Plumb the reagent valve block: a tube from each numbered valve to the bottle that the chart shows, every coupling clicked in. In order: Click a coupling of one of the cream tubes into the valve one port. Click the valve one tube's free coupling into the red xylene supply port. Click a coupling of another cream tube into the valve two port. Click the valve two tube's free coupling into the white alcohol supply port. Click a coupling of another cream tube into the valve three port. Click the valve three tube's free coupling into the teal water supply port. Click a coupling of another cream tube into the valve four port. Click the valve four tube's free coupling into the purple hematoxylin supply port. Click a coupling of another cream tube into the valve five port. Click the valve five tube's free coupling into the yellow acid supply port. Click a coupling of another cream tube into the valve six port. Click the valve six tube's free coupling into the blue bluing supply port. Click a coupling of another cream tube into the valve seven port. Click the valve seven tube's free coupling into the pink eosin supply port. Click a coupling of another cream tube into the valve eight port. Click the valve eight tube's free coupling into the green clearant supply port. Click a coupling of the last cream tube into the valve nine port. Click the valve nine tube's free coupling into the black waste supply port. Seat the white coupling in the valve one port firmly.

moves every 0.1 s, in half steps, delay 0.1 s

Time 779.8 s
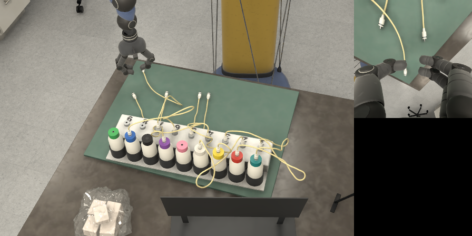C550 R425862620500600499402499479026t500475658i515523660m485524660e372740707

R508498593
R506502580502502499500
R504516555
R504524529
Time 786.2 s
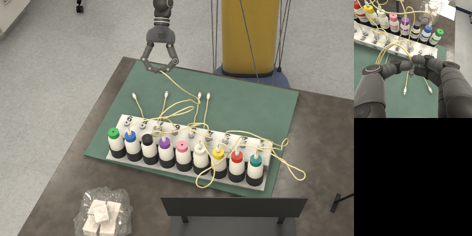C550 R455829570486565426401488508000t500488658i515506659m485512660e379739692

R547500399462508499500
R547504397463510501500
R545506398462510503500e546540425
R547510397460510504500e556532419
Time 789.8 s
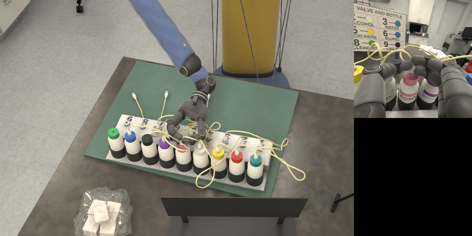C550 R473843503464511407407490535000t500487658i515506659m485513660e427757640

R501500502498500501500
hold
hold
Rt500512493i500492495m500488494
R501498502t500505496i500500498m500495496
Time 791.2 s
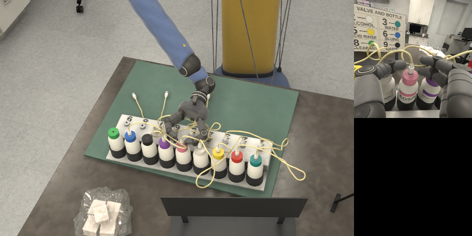C550 R473843503464510407407490535025t500475658i515524660m485522660e427755639

R503496501t500500501i500501500
R503496501t500501500i500500501
Ri500499500
R506496513t500501500
R513492529t500501501i500498500
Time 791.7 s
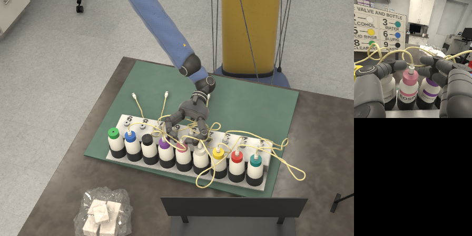C550 R473843503464510407407490535025t500476658i515524661m485522660e427755639

R520488550t500501501
R524482566t500501500
R524476579503496497500e464478527
R525472592510488487500e437476547
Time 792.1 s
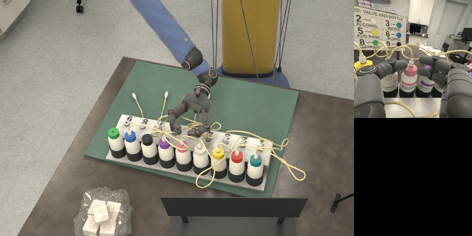C550 R477841514464510407407490535023t500477659i515522660m485522660e424752641

R518472592515480480500
R511474580523474473500
R509480570529472472500e392504602
R507482571534472472500e406494600
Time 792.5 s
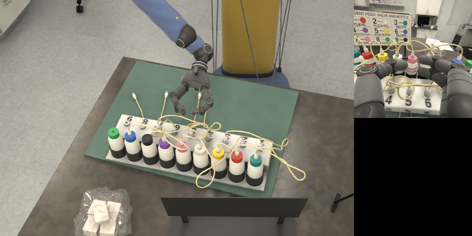C550 R481836532479525405402500522022t500477659i515522660m485522660e406746656

R510482574538474477500
R510484578544478481500
R511490585548482486500
R510494589551488491500e490446528
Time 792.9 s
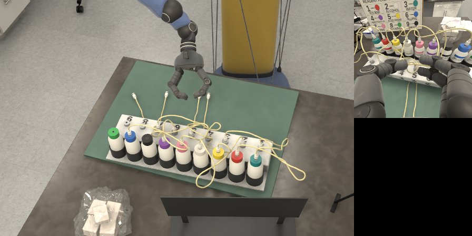C550 R483834549502551414401514505022t500477659i515522660m485522660e390743674

R511502591554494498500e511438504
R512508588555500502500e528440484
R513514584556508504500e542444466
R510522578555520502500e552454453
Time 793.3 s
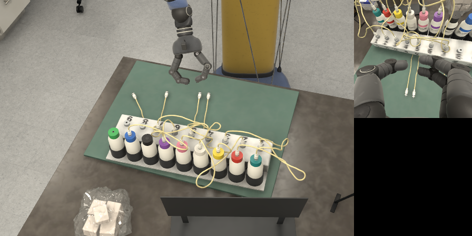C550 R485836571508581442401515507022t500477659i515522660m485522660e393728675

R511528570553528501500
R511532561552532499500
R511542556551530497500
R509554551550522495500
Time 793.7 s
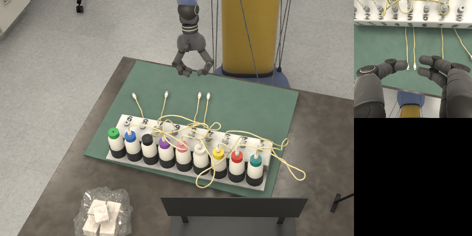C550 R487844587501597475406509532022t500477659i515522660m485522660e403725665

R508564542541512495500e528532459
R508570529524506496500e516538471
R506566519510504498500
R505552511
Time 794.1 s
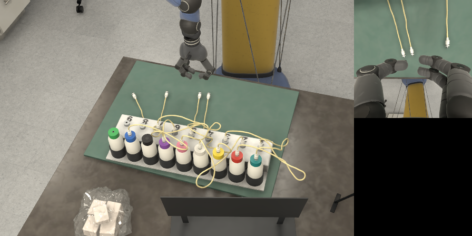C550 R488859595503600499409503542022t500477659i515522660m485522660e407732658

R504532505
R503512503
hold
R503498501
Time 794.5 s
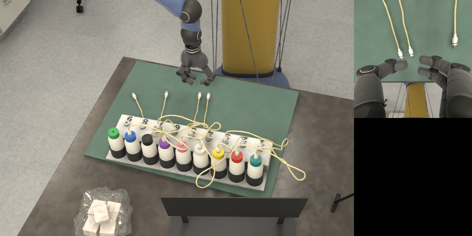C550 R488865596503600499409503542022t500477659i515522660m485522660e408735657

hold
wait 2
R501498502
hold
hold
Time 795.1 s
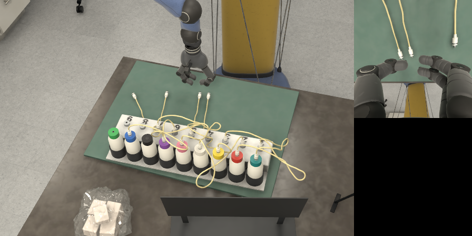C550 R488866596503600499409503542022t500477659i515522660m485522660e407735657

hold
R502508488t500498500i500502500m500502500
R501522478500502500500
R502534475500506500500
R503538477500506500500
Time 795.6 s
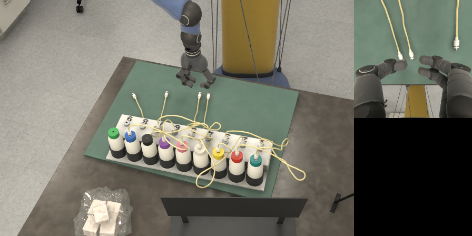C550 R488869592503600500410503543025t500475659i515523661m485523660e410739655

R503538486
R501534493e510522487
R501530502498502501500e507520491
R501526502e504520494
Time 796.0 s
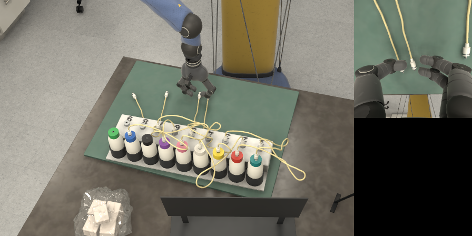C550 R488877589503600500411503545026t500475659i515524661m485524660e411742652

R501522502
R503516501t500505500i500495499m500496500
R503512503t500506500m500495500
R503508503i500495500m500495500
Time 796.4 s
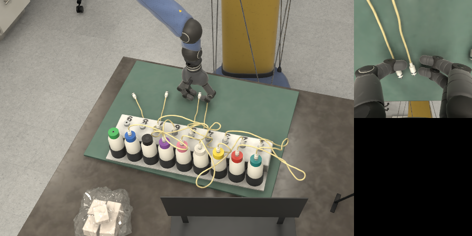C550 R488883589503600500411503546022t500477659i515522660m485522660e412746651

Rt500503500i500495500m500495500
Rt500502500m500495500
Rt500503500i500495500m500495500
Rt500504499i500496500m500495500
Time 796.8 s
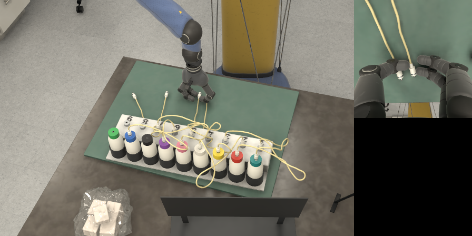C550 R488884589503600499411503546014t500481659i515518660m485517660e412746651

Rt500504500i500496501
Rt500498500i500496501m500501501
Ri500496500m500501500
Ri500495500
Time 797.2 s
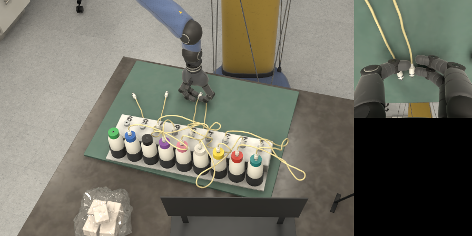C550 R488884589503600499411503546008t500483659i515514660m485514660e412746651

R503498503i500495500
hold
Ri500495501
hold
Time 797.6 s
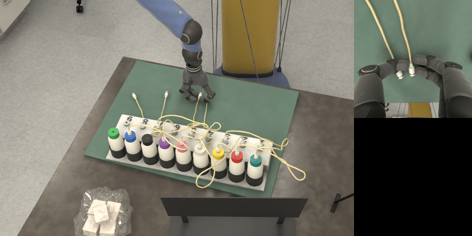C550 R488884589503600499411503546009t500481659i515509660m485515660e412746651

Ri500495500
R503496501t500503499i500499499m500499500
R502492499t500507497i500497498m500496499
R501484497t500510495i500495496m500493497
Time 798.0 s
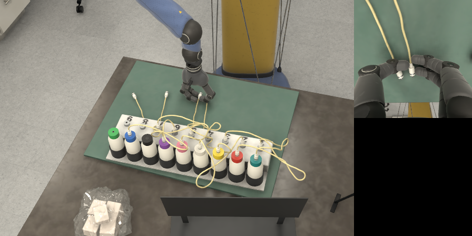C550 R488884589503600499411503546005t500482658i515505660m485515660e412746651

R498476496t500509496m500493497
R498468494t500506498i500495498
R496460491t500507497i500495497
R495458489i500494497m500493497
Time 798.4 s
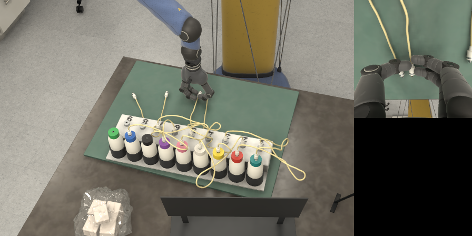C550 R487879588503600499411503546001t500486657i515505659m485513659e411744652

R499472494t500508496i500493496m500492497
R502490499
hold
Rt500509495i500493496
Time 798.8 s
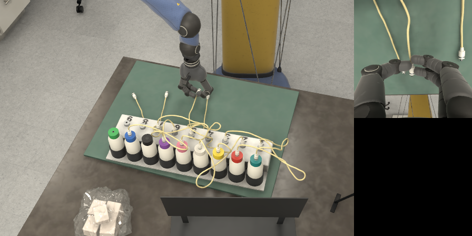C550 R487874586503600499411503546000t500486658i515504660m485513660e411741653

Rm500492496
R501496502502498499500t500511494i500491495m500490495
R496492502506492499500m500489495
R491486500511484500500t500512493i500490494
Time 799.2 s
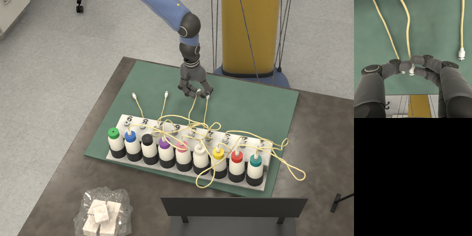C550 R486874586504600500411503545000t500486658i515504660m485513660e411741653

R483480496513478499500i500489493m500489494
R478476494513470501500t500513492m500488494e521474489
R473474494514462503500i500488493
R471476493514458503500t500514492
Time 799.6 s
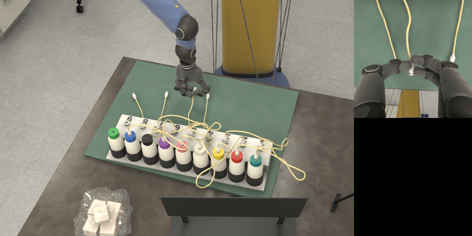C550 R482871586503599509405500530000t500487658i515504660m485512660e414737651

R468482492516454502500
R466490493516454502500
R472496495515458500500t500514491m500487493
R477500497513464501500
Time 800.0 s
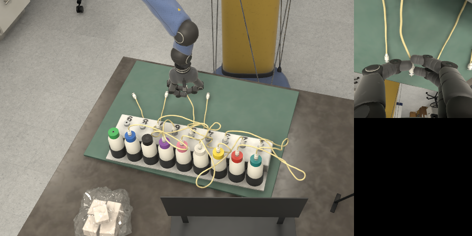C550 R475867584497598521400498496000t500487659i515503661m485512660e422732646

R481500497509470500500
R486498502507478501500
R490496513
R494494527
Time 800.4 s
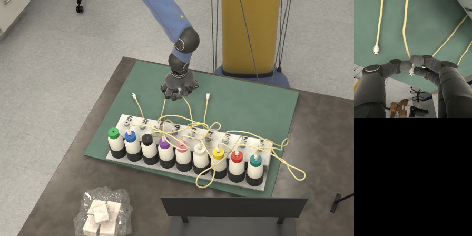C550 R470868583492596528404500473000t500487659i515503661m485512660e429730643

R489490544
R486488558
R484486573e459490531
R483482581e456488534
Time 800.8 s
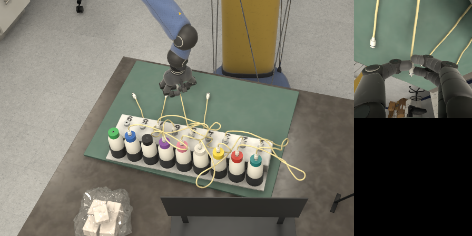C550 R468867589492596528404500472000t500487659i515504662m485512660e424728646

R482480584e453492538
R481484582502498499500e457496536
R480486579
R481486576
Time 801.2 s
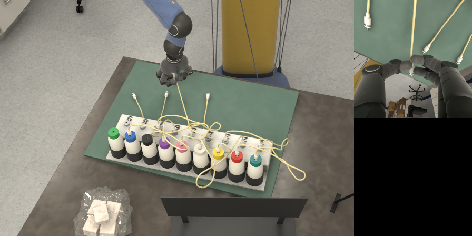C550 R463864604492596527404500472000t500487659i515504662m485512660e412724657

R481488576
R482488573
R482486573
R482486573
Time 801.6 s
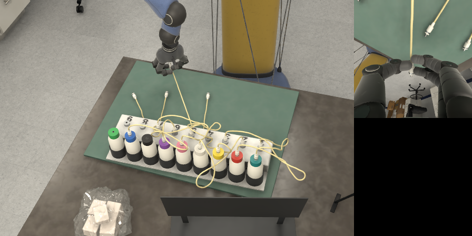C550 R460862617492596527404500472000t500487659i515504662m485512660e403723666

R483488571e465498539
R484488568e468498538
R483488566e466500541
R484488564
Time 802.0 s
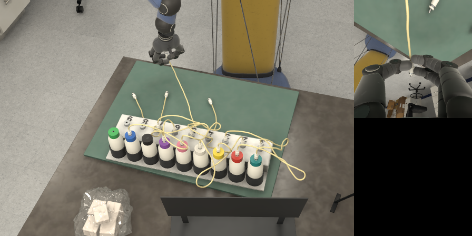C550 R456860630492596528404500472000t500487659i515504662m485512660e397722673

R487488556
R491490550
R494492535
R495492524
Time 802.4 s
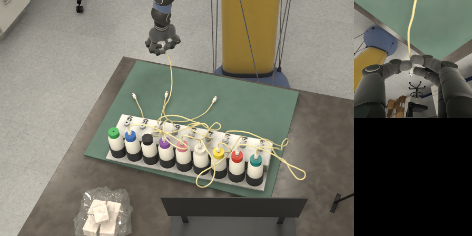C550 R452859642492596528404500472000t500487659i515504662m485512660e390723682

hold
hold
hold
R503494501
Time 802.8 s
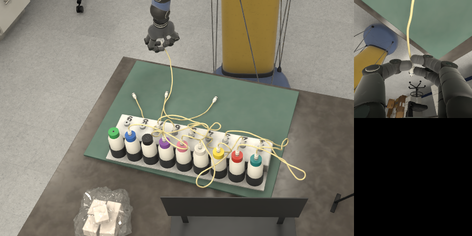C550 R451858645492596528404500472000t500487659i515504662m485512660e388723684

R501478497
R500460491498502501500e500480511
R500452485497512503500e502476510
R500450480493526509500
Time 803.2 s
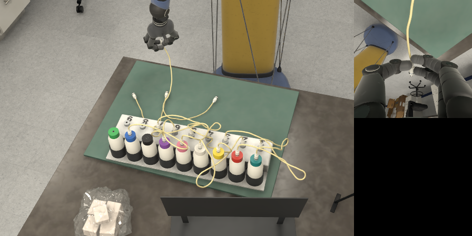C550 R451853643492596528404499474000t500487659i515504662m485512660e389719686

R499460478489538514500
R498470479485546515500
R496478482483552516500
R497480484480554515500e492498517
